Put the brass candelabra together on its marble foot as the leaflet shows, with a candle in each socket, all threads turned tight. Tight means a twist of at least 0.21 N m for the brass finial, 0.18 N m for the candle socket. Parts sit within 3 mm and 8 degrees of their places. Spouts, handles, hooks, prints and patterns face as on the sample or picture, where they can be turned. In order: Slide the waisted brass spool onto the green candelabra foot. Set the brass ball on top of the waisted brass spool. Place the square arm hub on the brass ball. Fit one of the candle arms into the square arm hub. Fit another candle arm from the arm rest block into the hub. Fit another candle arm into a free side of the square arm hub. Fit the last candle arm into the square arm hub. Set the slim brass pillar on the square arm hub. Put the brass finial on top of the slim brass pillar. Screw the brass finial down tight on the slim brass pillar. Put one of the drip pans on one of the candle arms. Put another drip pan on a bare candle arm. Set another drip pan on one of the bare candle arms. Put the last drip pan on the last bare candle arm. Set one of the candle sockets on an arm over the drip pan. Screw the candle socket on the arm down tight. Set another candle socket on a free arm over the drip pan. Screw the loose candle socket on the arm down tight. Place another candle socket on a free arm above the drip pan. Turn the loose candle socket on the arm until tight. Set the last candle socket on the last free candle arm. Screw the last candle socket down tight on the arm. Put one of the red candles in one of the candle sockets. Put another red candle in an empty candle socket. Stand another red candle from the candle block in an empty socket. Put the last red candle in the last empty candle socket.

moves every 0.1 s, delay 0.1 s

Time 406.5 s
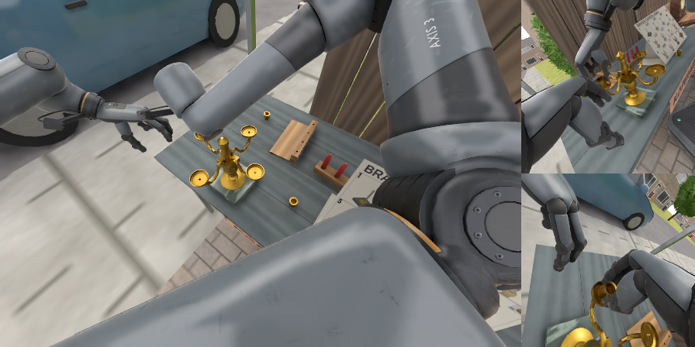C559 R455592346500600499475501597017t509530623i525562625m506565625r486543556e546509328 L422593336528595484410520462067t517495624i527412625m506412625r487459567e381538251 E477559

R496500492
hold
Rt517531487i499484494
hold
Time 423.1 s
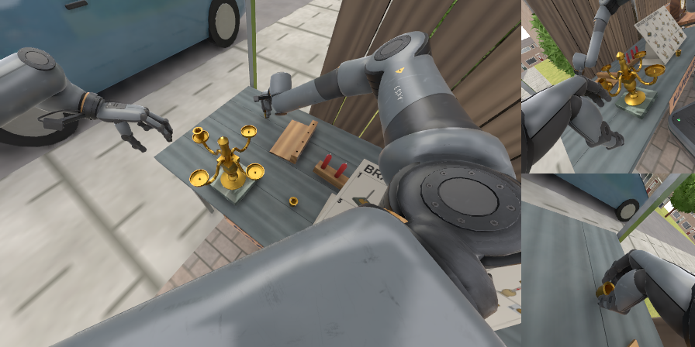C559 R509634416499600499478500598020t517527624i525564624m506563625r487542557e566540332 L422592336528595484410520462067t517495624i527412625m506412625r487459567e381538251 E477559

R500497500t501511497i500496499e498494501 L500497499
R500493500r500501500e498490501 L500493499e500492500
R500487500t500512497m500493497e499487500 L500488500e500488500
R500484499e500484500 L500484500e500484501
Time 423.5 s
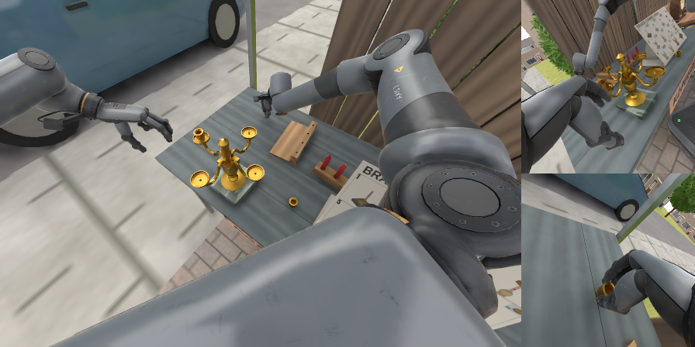C559 R509634416499600499478500598020t517527624i525564624m506563625r486543556e565540332 L422592336528595484410520462067t517495624i527412625m506412625r487459567e381539251 E477559

R500479500e500479500 L500479500e500479500
R500476499e500476500 L500476499e500476500
R500472500e502475500 L500473500e500477499
R500474500e501477500 L500474500e500479499
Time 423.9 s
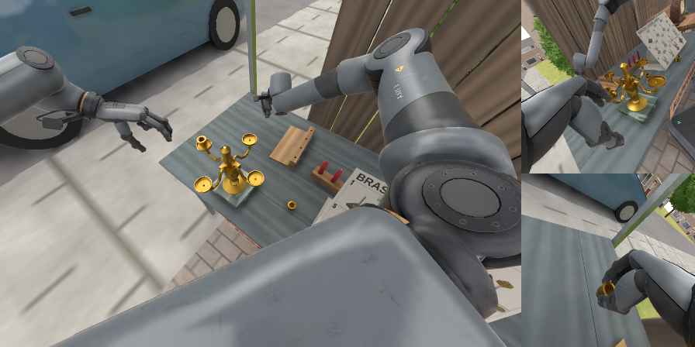C559 R509633416499600499478500598020t517527624i525564624m506563625r486543556e565540332 L422592336528595485410520462067t517495624i527412625m506412625r487459567e381539251 E477559

R500476500e500477500 L500476500e500478500
R500478500e500477500 L500478499e500477500
R500478500e500478500 L500479499e500478500
R500481500e500481500 L500481500e500481500
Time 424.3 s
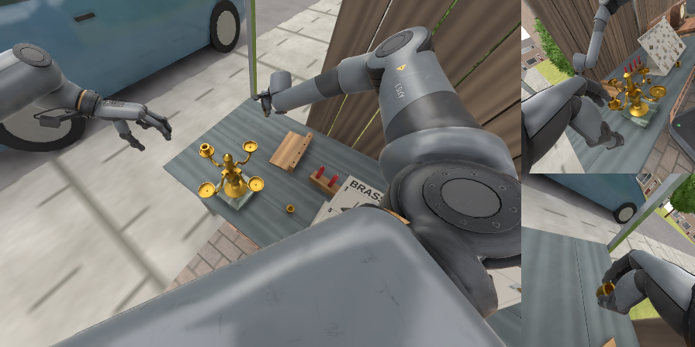C559 R508632416499600499478500598020t517527624i525564624m506563625r486543556e566539332 L422591336528595484410520462067t517495624i527412625m506412625r487459567e381539251 E477559

R501481500e500481500 L500480500e500481500
R500480500e500480500 L500480500e500480500
R500477500e500477500 L501478500e500478500
R500476499e500477500 L501477500e500477500
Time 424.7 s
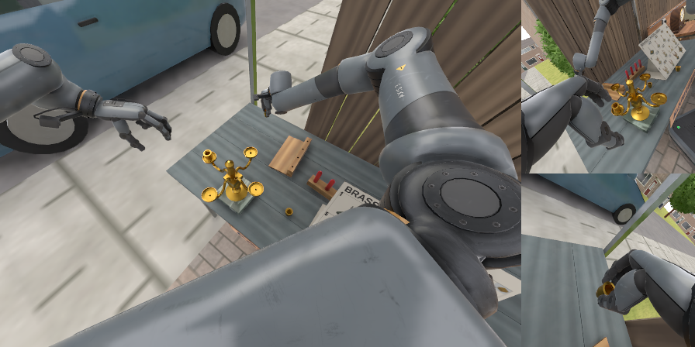C559 R509632416499600499478500598020t517527624i525564624m506563625r486543556e566539332 L422591336528595484410520462067t517495624i527412625m506412625r487459567e381539251 E477559

R500477499e500477500 L500477499e500477500
R501481500e500481500 L500481499e500481500
R500484500e500484500 L500484500e500484500
R500482500e500482500 L500483500e500482500
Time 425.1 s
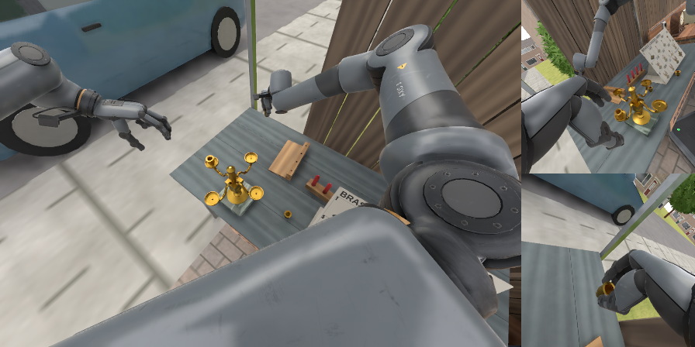C559 R509632416499600499478500598020t517527624i525564624m506563625r486543556e566538332 L422590336528595484410520462067t517495624i527412625m506412625r487459567e381538251 E477559

R500482500e500482500 L500482500e500482500
R500482500m500492496e500483500 L500482500e500484500
R500480500e500481500 L500481500e500481500
R500478500e500478500 L500479499e500478500
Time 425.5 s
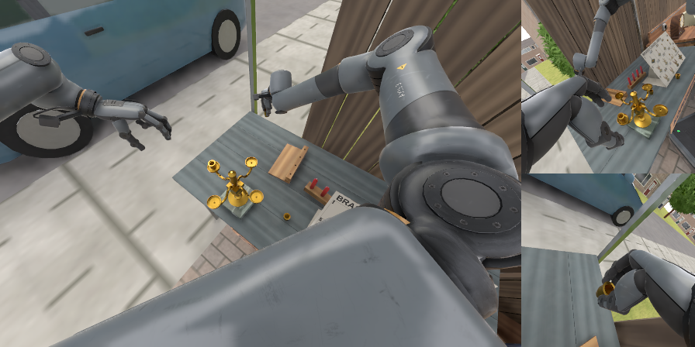C559 R509632416499600499478500598020t517527624i525564624m506563625r486543556e566539332 L422591336528595485410520462067t517495624i527412625m506412625r487459567e381539251 E477559

R500481499e500481500 L500481499e499480499
R500480499e500480500 L500480500e500480500
R500480500e499479500 L500480500e500479501
R500483500e499481500 L500482500e500480500
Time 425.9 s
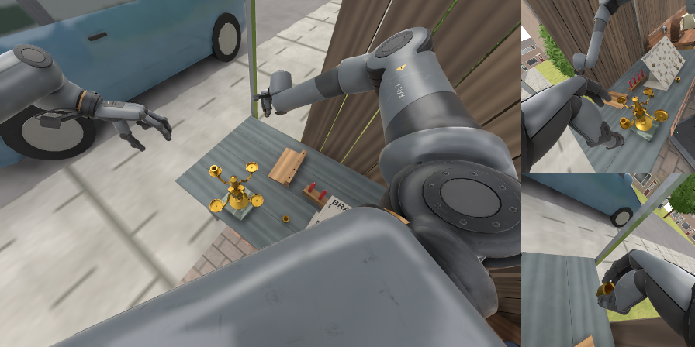C559 R509632416499600499478500598020t517527624i525564624m506563624r486543556e566539332 L422591336528595485410520462067t517495624i527412625m506412625r487459567e381539251 E477559

R500488500e499486500 L500487500e500485501
R500492500e499491500 L500493500e500491501
hold
L500499500
